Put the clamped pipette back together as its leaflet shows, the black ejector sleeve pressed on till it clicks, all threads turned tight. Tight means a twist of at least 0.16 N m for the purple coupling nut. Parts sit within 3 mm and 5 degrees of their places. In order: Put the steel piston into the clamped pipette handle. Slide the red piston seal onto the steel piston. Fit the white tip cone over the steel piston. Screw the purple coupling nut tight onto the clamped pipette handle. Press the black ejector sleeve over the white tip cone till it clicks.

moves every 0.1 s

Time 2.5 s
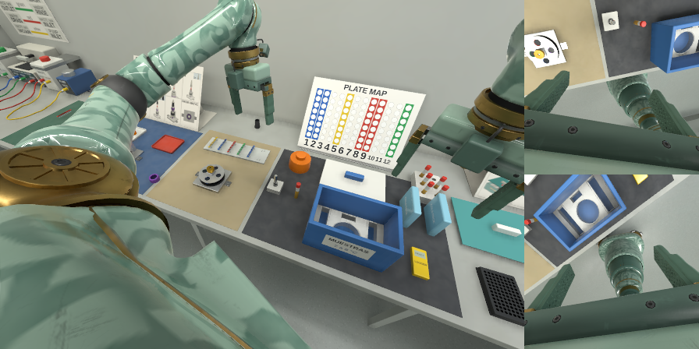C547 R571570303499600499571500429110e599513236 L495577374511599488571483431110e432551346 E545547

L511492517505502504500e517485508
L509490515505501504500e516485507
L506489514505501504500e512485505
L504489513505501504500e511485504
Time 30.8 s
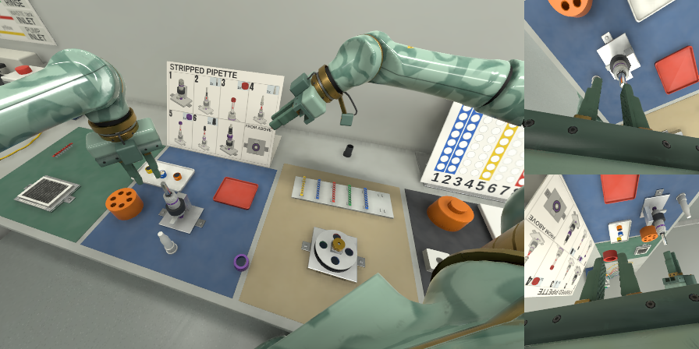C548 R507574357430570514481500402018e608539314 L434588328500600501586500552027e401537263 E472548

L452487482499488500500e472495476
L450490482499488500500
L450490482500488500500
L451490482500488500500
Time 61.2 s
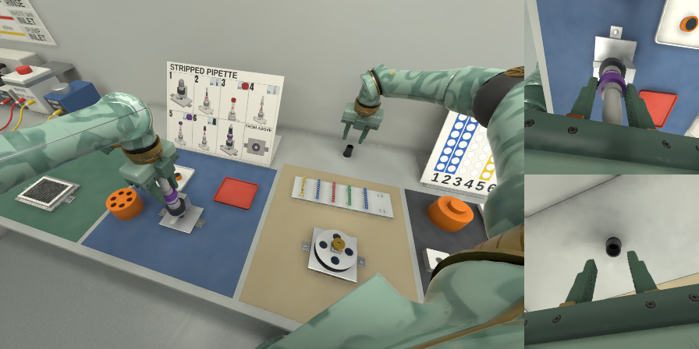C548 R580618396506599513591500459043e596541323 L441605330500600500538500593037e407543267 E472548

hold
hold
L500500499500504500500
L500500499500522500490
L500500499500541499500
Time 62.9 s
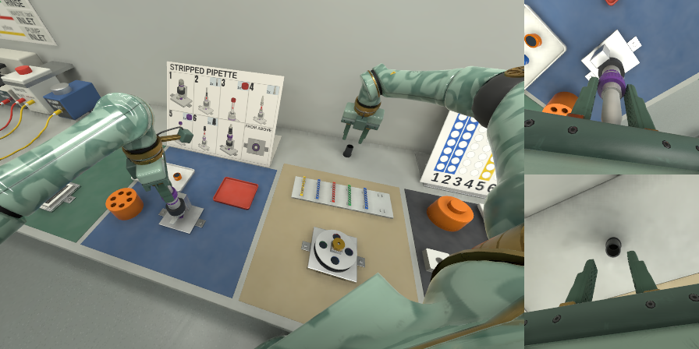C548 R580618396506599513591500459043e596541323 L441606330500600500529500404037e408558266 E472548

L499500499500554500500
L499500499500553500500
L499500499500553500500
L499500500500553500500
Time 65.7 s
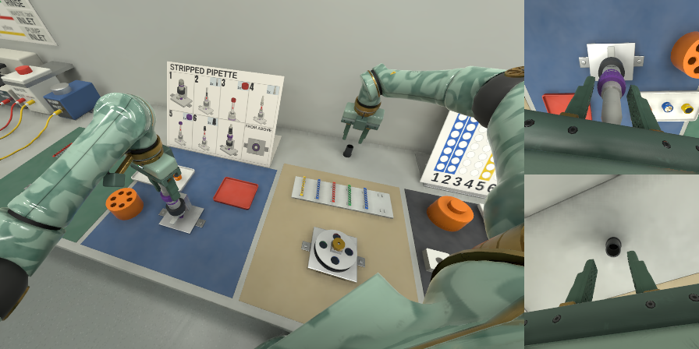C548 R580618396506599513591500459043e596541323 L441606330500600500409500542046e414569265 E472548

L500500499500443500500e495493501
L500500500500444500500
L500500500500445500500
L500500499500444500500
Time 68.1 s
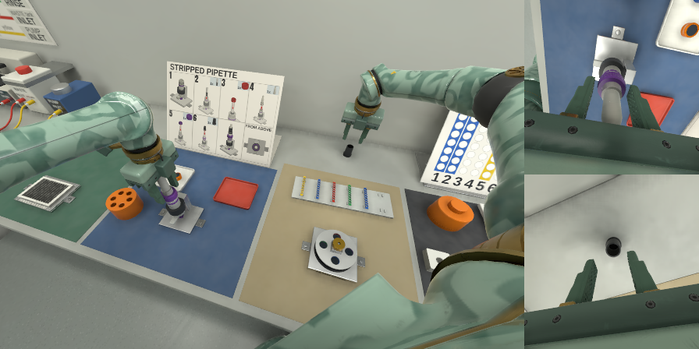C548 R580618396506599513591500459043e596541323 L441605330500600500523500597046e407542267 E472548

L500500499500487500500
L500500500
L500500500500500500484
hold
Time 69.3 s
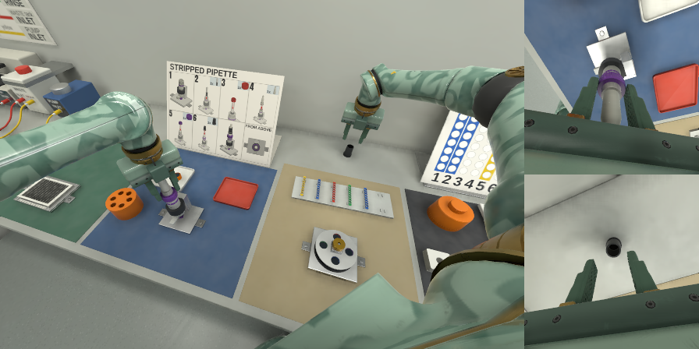C548 R580618396506599513591500459043e597541323 L441605330500600500581500558037e407546267 E472548

L500500499500557499500
L500500498500556499500
L500500498500557499500
L500500498500557499500
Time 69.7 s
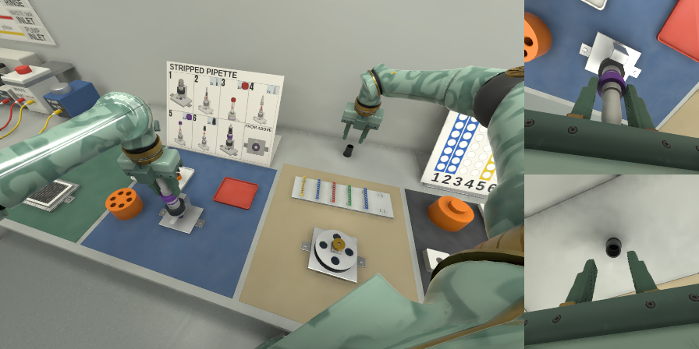C548 R580618396506599513591500459043e596540323 L441605330500600500598500480037e407550266 E472548

L500500498500557500500
L499500498500557500500
L499500498500556499500
L499500499500557500500
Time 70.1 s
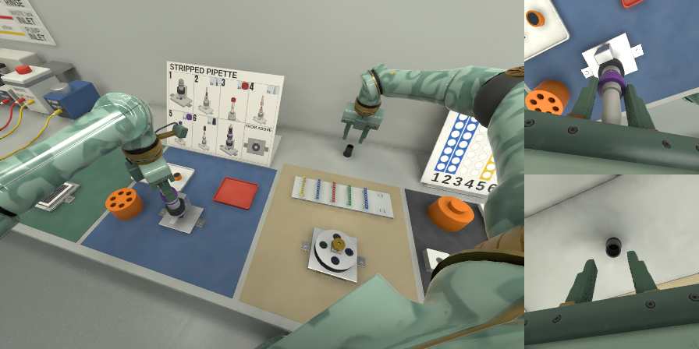C548 R580618396506599513591500459043e596541323 L441605330501600501552500414037e407555266 E472548

L499500499500556500500e505513499
L499500499500556500500
L498500499500556500500
L498500499500556500500
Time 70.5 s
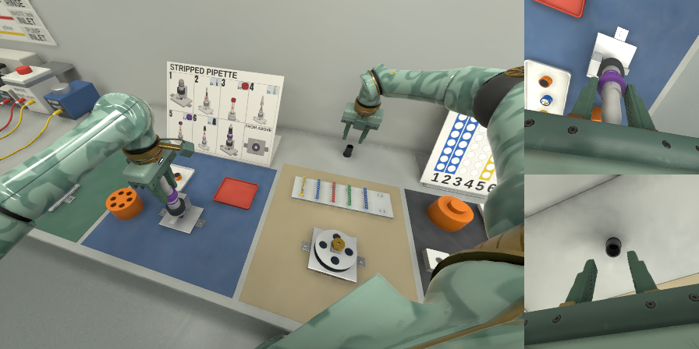C548 R580618396506599513591500459043e596541323 L441606330501600500472500404037e409560266 E472548

L499500499500556500500
L499500500500556500500
L499500500500556500500
L499500500501556500500e506513499
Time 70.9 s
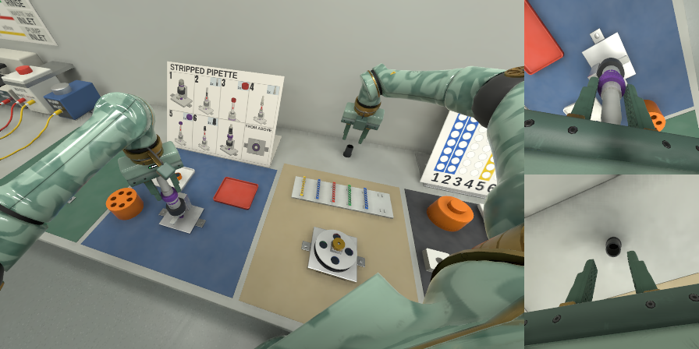C548 R580618396506599513591500459043e596541323 L441606330500600499411500454037e411564266 E472548

L499500500501557500500
L499500500500557500500
L500500500500556499500
L500500500500556499500
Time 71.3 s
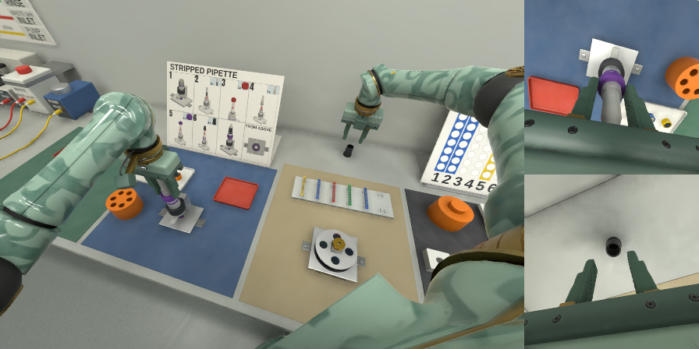C548 R580618396506599513591500459043e597541323 L441605330499600500406500535037e414568265 E472548

L500500500501556499500
L500500500500557499500e509512499
L500500500500552499500
L500500500500533500500
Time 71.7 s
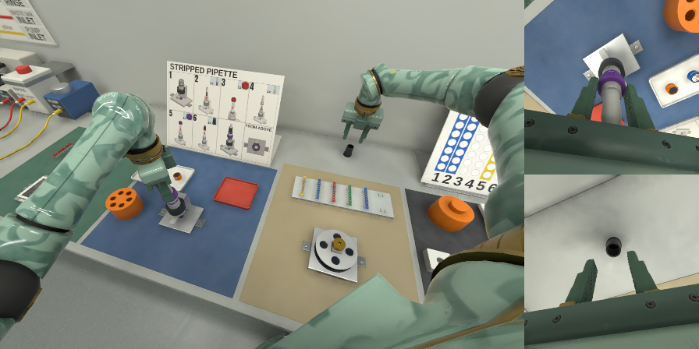C548 R580618396506599513591500459043e597540323 L441605330500600500457500590036e417572265 E472548

L501500500500512500500
hold
hold
L500500500500500500510
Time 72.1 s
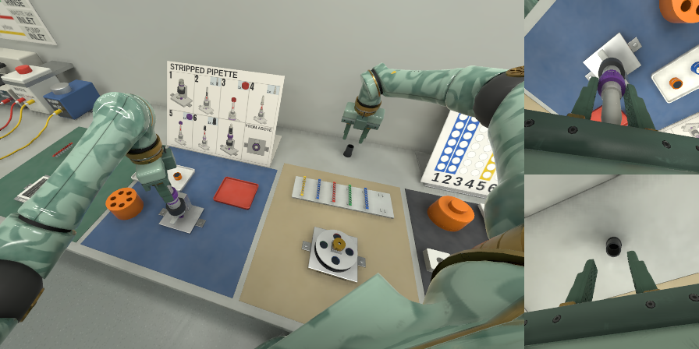C548 R580618396506599513591500459043e597540323 L441605330499600500461500592037e418572265 E472548

hold
hold
L501500499
L501500499500488500500
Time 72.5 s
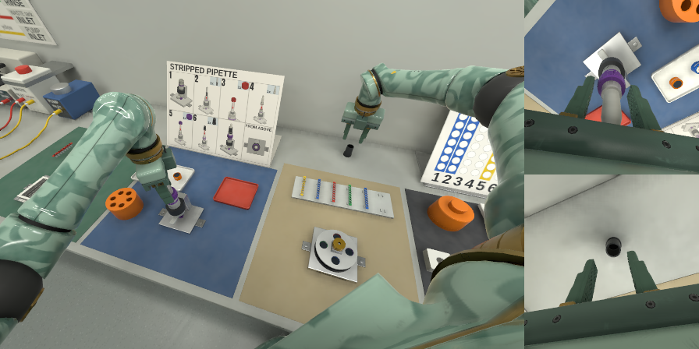C548 R580618396506599513591500459043e597540323 L441605330500600500460500592046e418572265 E472548

L500500499500467500500
L500500500500452500500
L499500500500447500500
L499500499500446500500e495493500
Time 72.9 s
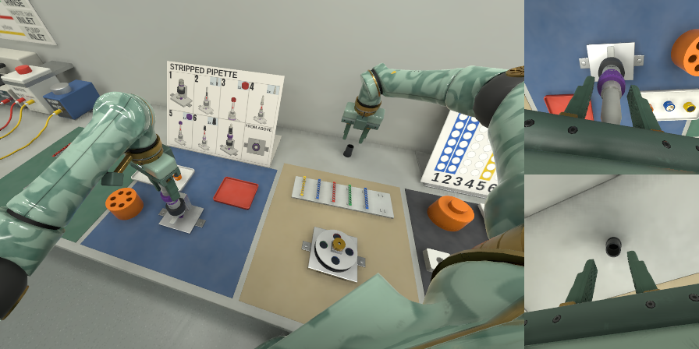C548 R580618396506599513591500459043e597540323 L441605330500600500411500545046e415569265 E472548

L500500499500447500500
L500500499500447500500
L500500500500446500500
L500500500500447500500
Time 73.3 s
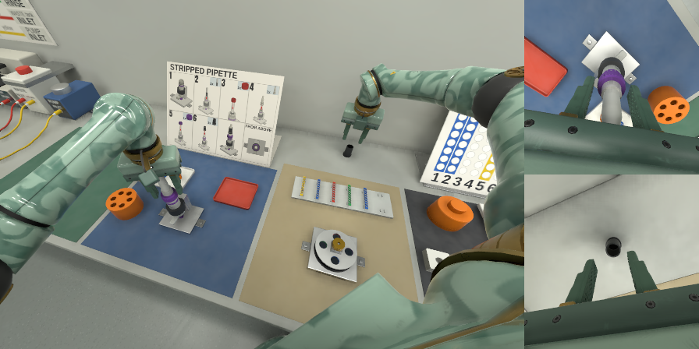C548 R580618396506599513591500459043e596541323 L441606330500600500405500469046e412566265 E472548

L500500500500447501500
L500500499500446501500
L499500499500447500500
L500500500500447499500
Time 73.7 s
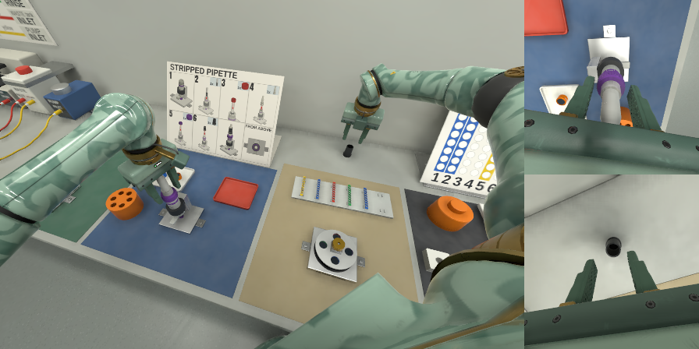C548 R580618396506599513591500459043e596541323 L441606330500600500455500411046e410562266 E472548

L500500500500447500500e498494501
L500500500500447500500
L500500500500447500500
L500500500500458500500
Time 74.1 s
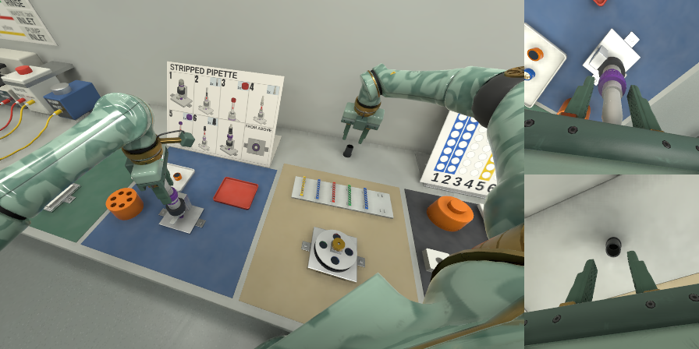C548 R580618396506599513591500459043e596541323 L441606330500600500529500404046e409558266 E472548

L500500499499479500500
hold
L500500499500500500500
L500500500500500500482
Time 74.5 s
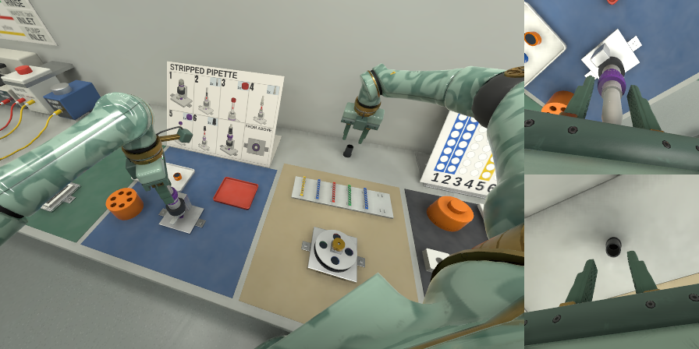C548 R580618396506599513591500459043e596541323 L441606330500600500539500408046e408557266 E472548

hold
hold
hold
L500500500500511500500
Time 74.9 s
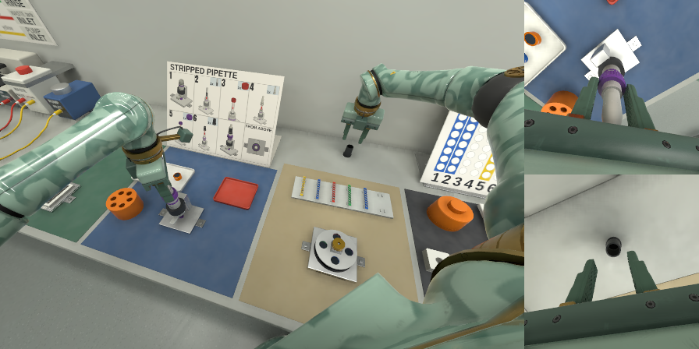C548 R580618396506599513591500459043e596541323 L441606330500600500538500407037e409557266 E472548

L500500500500530500500
L500500499500545500500
L500500500500550499500
L500500500500550499500
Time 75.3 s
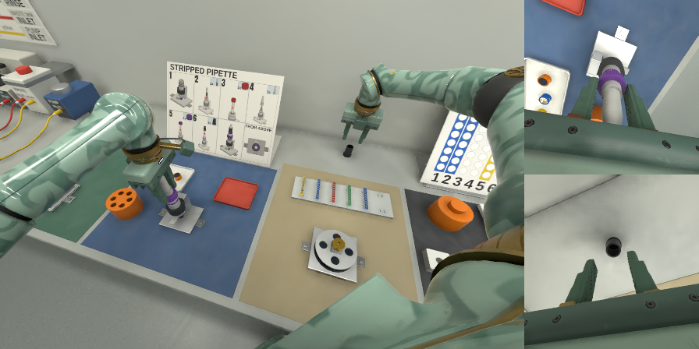C548 R580618396506599513591500459043e596541323 L441606330500600500475500403037e409560266 E472548

L500500500500550500500
L500500500501550500500
L500500499501549500500
L500500499500550500500e506512499
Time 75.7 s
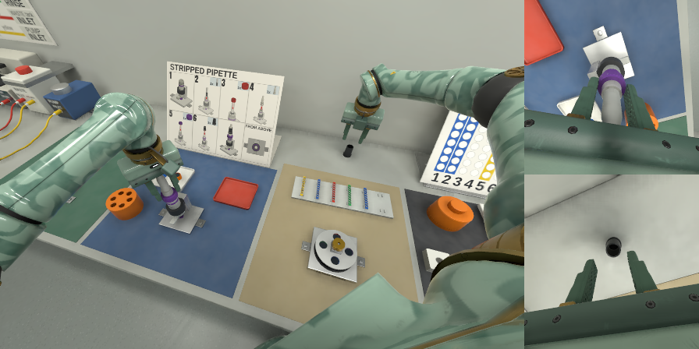C548 R580618396506599513591500459043e596541323 L441606330500600500417500444036e411563265 E472548

L500500499500550499490
L500500499500550499500
L500500499500550500500
L500500499500550500500
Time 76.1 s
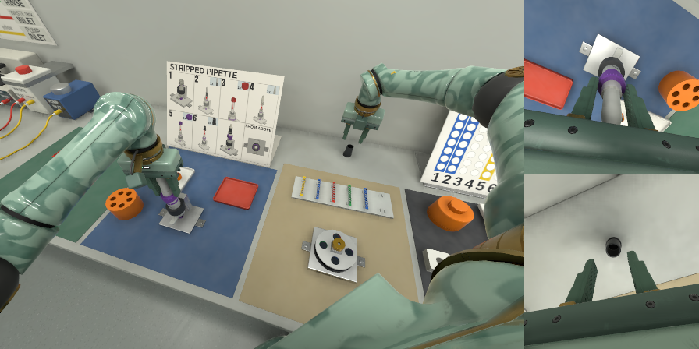C548 R580618396506599513591500459043e597541323 L441605330499600500401499514036e414567265 E472548

L500501499500550499500
L500501499500549499500
L500501499500550499500
L500501499500539500500
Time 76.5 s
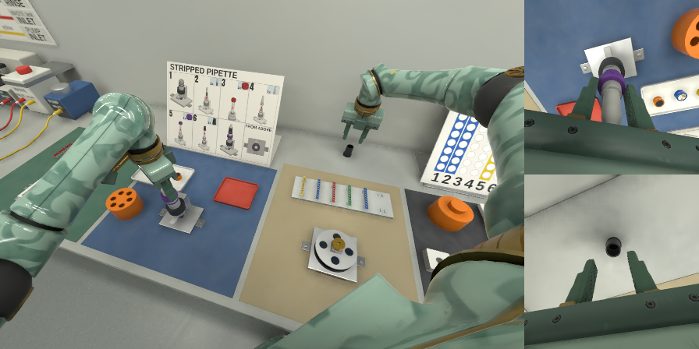C548 R580618396506599513591500459043e596541323 L441606330500600500434500575036e416570265 E472548

L500501499500520500500
hold
hold
R501509499
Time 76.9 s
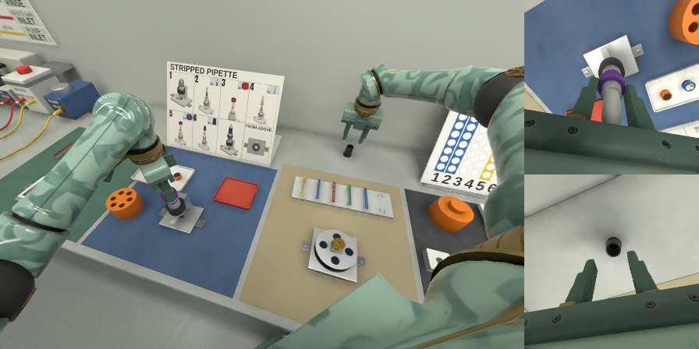C548 R580618396506599513591500459043e596541323 L441606330500600500440499580036e416571265 E472548

R502519499
R502527500
R502529502 L500501500
R502526502
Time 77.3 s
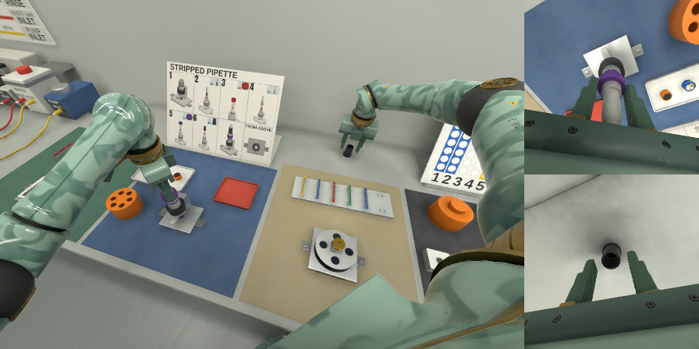C548 R581630396506599512591500459043e594546325 L441606330500600500440499580036e416571265 E472548

R501520502
R501511502
hold
hold
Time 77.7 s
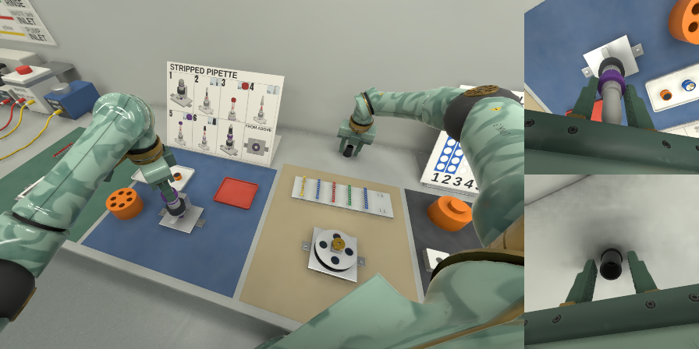C548 R581634397506599512591500459043e591549326 L441606330500600500440499580036e416571265 E472548

R500499500500500500460
R500499500500500500460
R499499500500500500462
hold
R500500499
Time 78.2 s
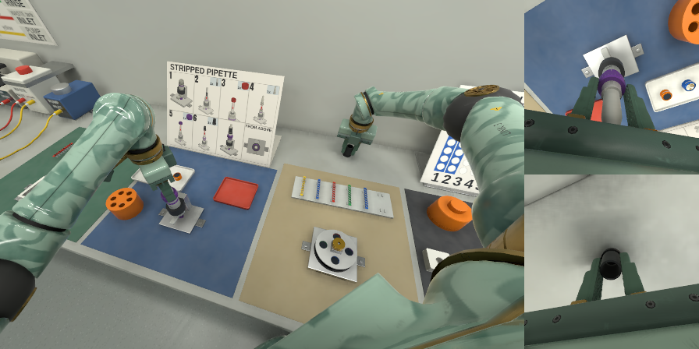C548 R581634397506599513591500459024e591549326 L441606330500600500441499580036e416571265 E472548

hold
hold
hold
L500501500500502500516
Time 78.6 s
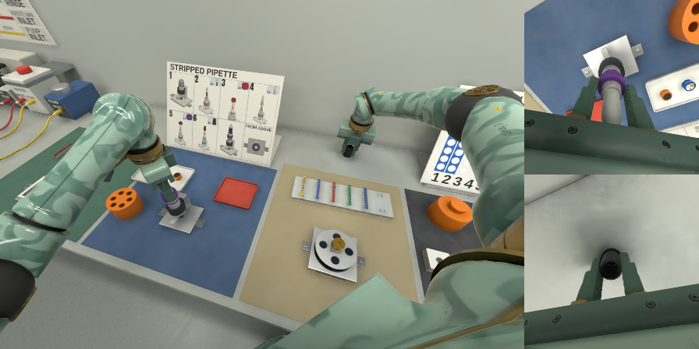C548 R581634397506599512591500459024e591549326 L441606330500600500441499581038e416571265 E472548

hold
hold
hold
L500494499
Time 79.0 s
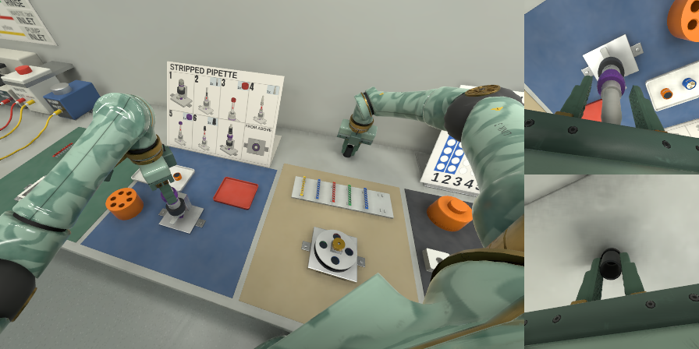C548 R581634397506599512591500459024e591549326 L441605330500600500442499582052e416571265 E472548

L500482499
L500466500
L500453500
L495449496499497500500
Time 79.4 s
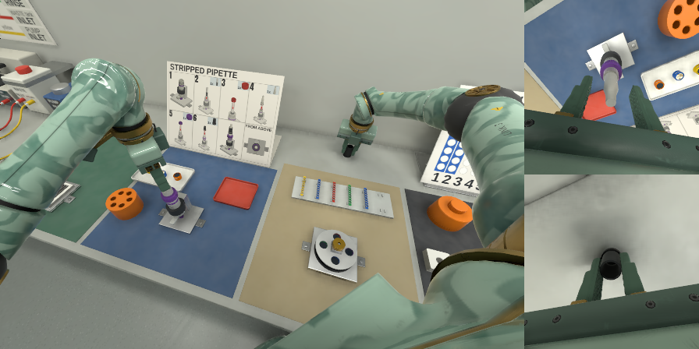C548 R581634397506599512591500459024e591549326 L441590330500600501442499581052e413562267 E472548

L487452490499492500500
L478465484500487500500
L471482478500483500500
L466494474499481499500
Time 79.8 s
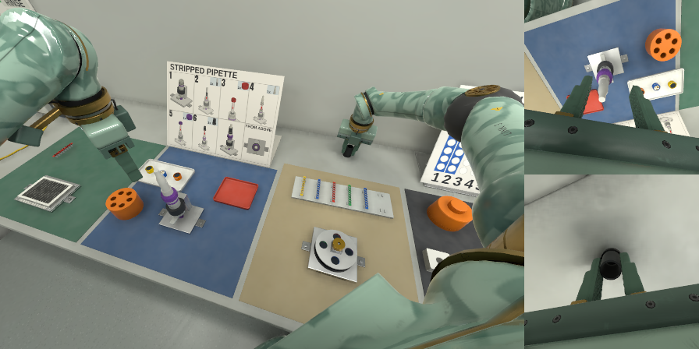C548 R581634397506599512591500459024e591549326 L431578322499600501427499568052e402548263 E472548

L463498473499481499500
L460499471499480500500
L459499469499480500500
L457499467500480500500
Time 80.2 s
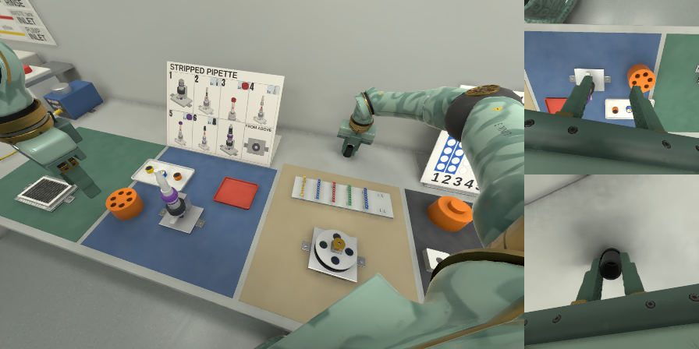C548 R581634397506599512591500459024e591549326 L414577310500600500411500545052e387545250 E472548

L456499467500480500500
L456499467499480500500
L457499467499480500500
L458499468499481500500
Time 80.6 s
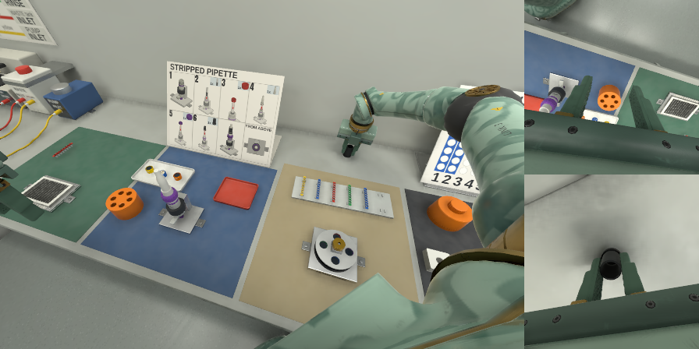C548 R581634397506599512591500459024e591549326 L396577296500600500402500517052e376543233 E472548

L459499469499481500500
L464499473500483500500
L472499479500487501500
L483499487499493501500
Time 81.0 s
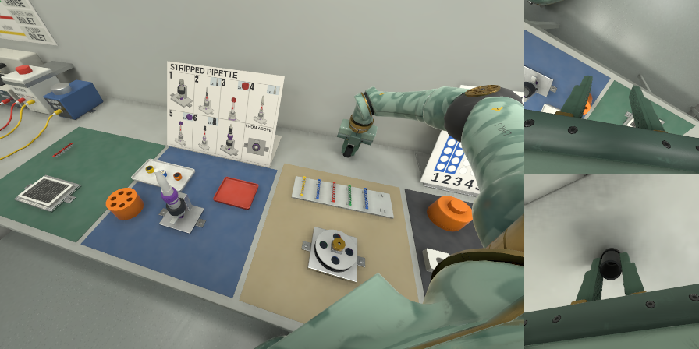C548 R581634397506599512591500459024e591549326 L382576286500600500400500495052e372542219 E472548

L493499494499497500500
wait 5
L501499500
hold
hold
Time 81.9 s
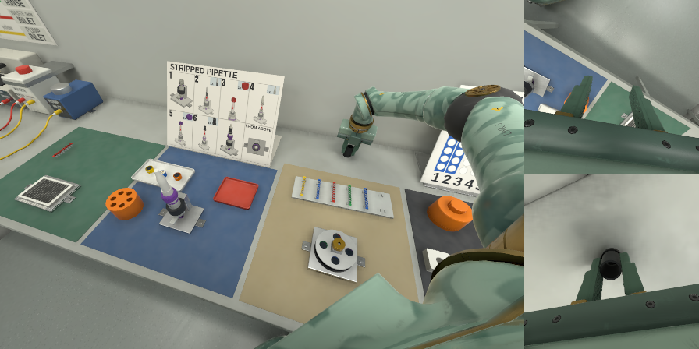C548 R581634397506599512591500459024e591549326 L382576285500600500400500494052e371542217 E472548

hold
R500487500500499500500
R500472500500498500500
R500457500500497500500
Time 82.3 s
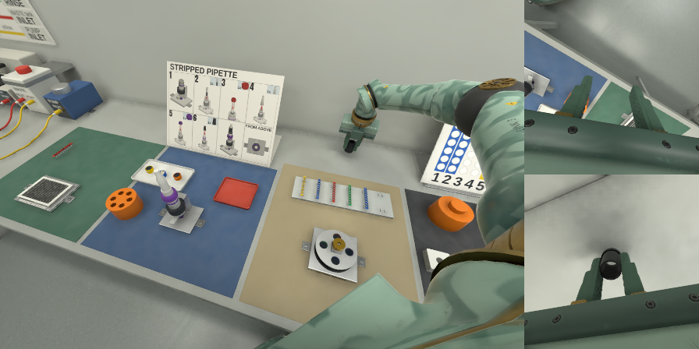C548 R581626397506599513592500461024e593546325 L382576285500600500400500494052e371542217 E472548

R500448499500497500500e513473494
R500443499500496500500
R498444498500496500500
R488449494499495500500
